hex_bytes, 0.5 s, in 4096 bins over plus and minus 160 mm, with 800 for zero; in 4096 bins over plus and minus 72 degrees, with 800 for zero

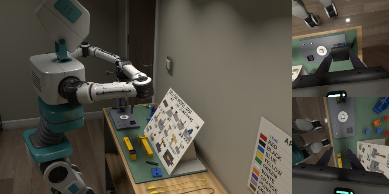R -95 749 1500, 0 100 0, 100 0 3, 62. L -131 805 1753, 1 100 1, -29 0 96, 65. Base. Camera 1706, 1 40 91, 100 -3 0

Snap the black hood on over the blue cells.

8008008008008008008368567FA8F38008017F9948800800800
